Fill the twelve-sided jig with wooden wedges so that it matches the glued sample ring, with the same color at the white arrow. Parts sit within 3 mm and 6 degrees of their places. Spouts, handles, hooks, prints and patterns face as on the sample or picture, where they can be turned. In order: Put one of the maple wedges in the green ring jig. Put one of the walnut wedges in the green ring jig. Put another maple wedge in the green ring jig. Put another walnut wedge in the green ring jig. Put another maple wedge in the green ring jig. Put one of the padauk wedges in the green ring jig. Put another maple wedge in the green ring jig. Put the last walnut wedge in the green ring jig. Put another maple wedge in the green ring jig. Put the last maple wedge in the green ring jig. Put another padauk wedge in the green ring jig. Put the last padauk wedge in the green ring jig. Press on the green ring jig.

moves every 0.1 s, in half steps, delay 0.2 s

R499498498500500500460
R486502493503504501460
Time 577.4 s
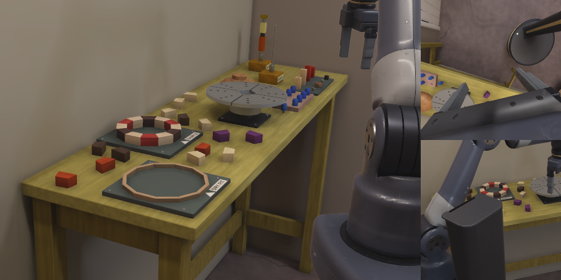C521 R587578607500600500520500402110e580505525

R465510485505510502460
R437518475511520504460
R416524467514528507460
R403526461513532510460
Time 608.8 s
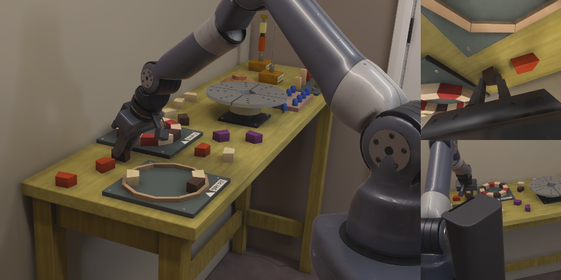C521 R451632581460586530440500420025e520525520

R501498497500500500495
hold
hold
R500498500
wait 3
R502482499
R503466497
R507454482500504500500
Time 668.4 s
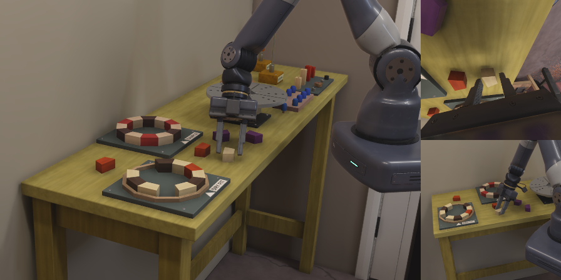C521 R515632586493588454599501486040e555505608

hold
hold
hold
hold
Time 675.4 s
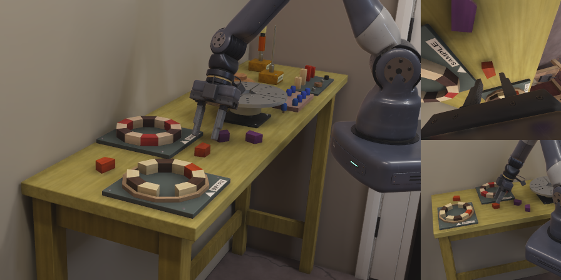C521 R500625593479588457590500456040e557503610

hold
hold
hold
R500500500
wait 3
R500510496
R499522492
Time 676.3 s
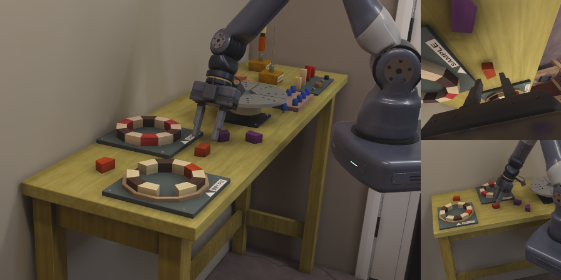C521 R500626593479588458590500456040e557504610

R497526493502500499500
R498524496
R500516500
R501508502
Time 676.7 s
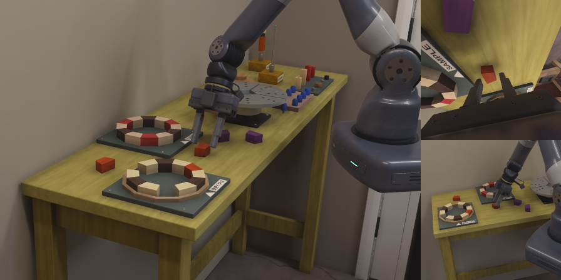C521 R499630592479589458590500456040e554506609

hold
hold
R500498500501500502481
hold
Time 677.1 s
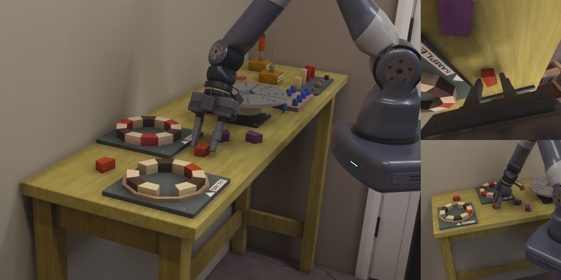C521 R499632592479589458590500456040e552507609

R502500499
hold
hold
hold
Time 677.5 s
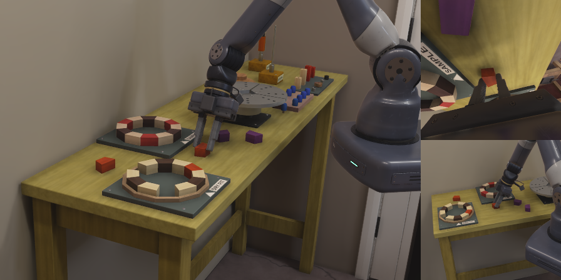C521 R499632592478589459590501456025e552507609

R503500501500500500495
hold
hold
R500500500
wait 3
R502484499
R499468498
R487456486
R472452466
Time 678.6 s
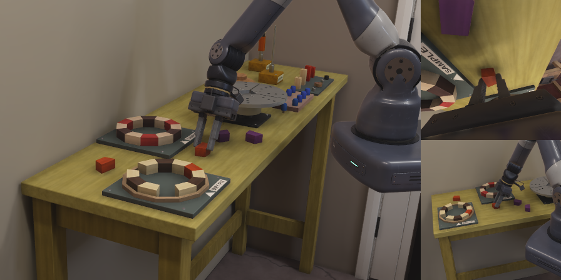C521 R499632592479589459590501456025e553506609

R454460444500498500500
R439470428
R434484422498498501500
R433490420498498501500
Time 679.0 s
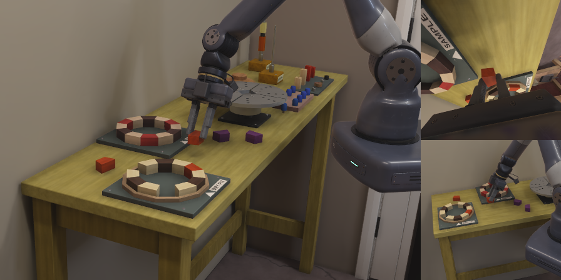C521 R493621584479589459590501456025e557503604

R433496420
R431498421498498501500
R434500424
R439502428
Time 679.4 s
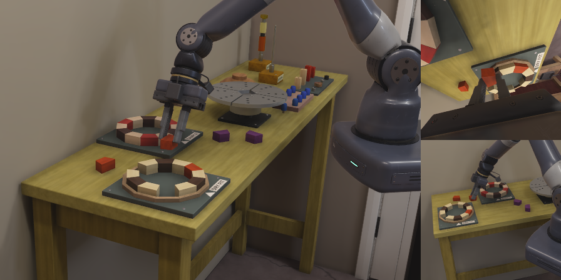C521 R477619567480589458590501457025e550509596

R455508445
R470514465
R487508484
hold
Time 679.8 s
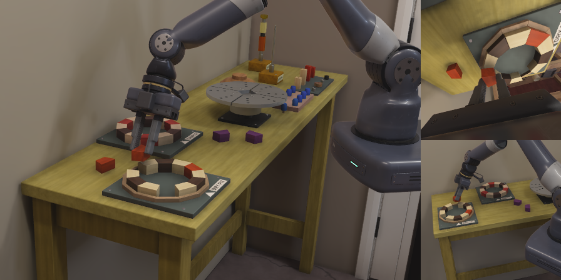C521 R464620552480588458591500458025e542518588

hold
hold
hold
hold
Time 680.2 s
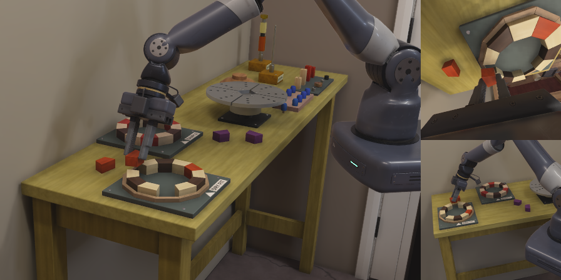C521 R462621549480588457591501458025e541520587

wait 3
R502508504502498499500
R503516503
R506518499502500499500
R508514499
R508508499
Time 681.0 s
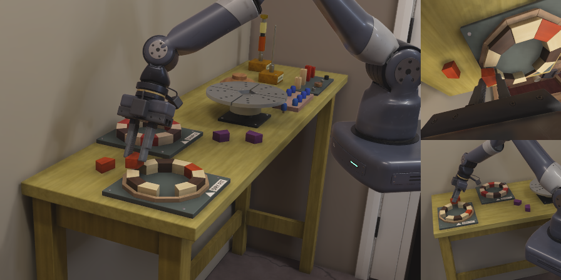C521 R462623550480589458591501459025e540521587

R508504499
R506506498
R503510501
R501512502
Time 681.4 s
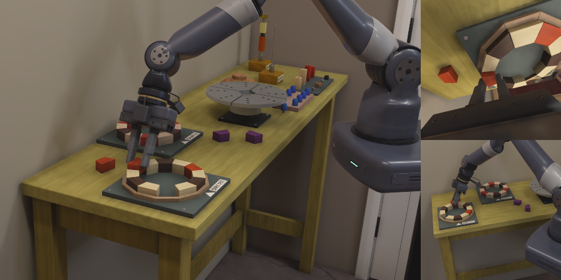C521 R463626549480589458591501459025e539521586

R501508502
R501504502
R501502502
hold
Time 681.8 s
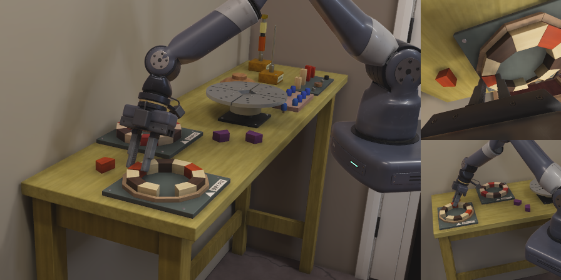C521 R463628549481589459591501459025e538523586

hold
hold
R501500502500500500515
hold
hold
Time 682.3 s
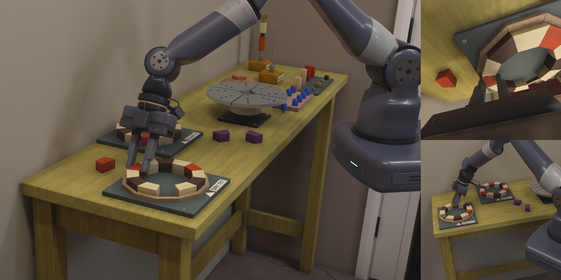C521 R463629549480589458591501459025e538523586

hold
R503494501
R503482501
R501468502
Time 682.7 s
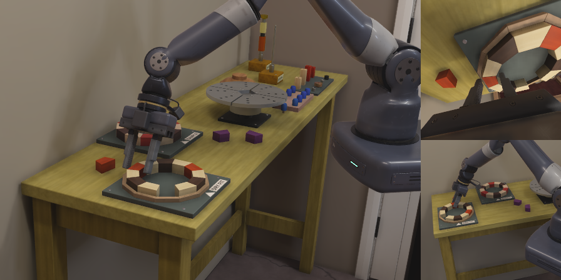C521 R463629549481589458591501459040e538523586

R488462512498504501500
R474466524496508502500
R458482538494512502500
R446496547494516502500
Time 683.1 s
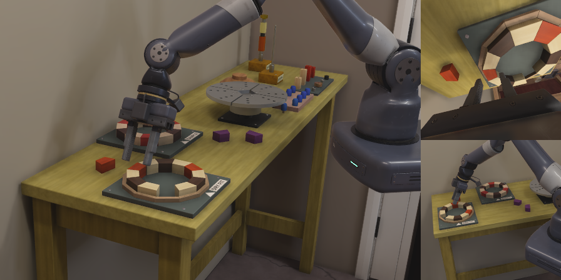C521 R462624550480589458591501458040e540521587

R444508548495516504500
R449514544493516505500
R461516536495514504500
R474512524497508503500
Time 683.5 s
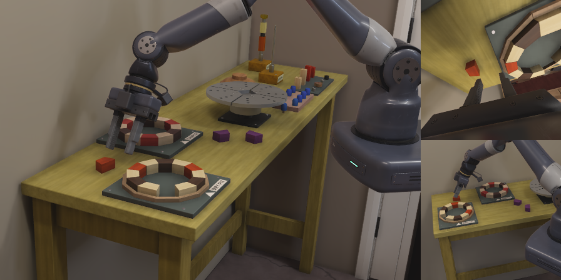C521 R451622559474587457586501448040e536525592

R486504513
R497500503500502500500
hold
hold
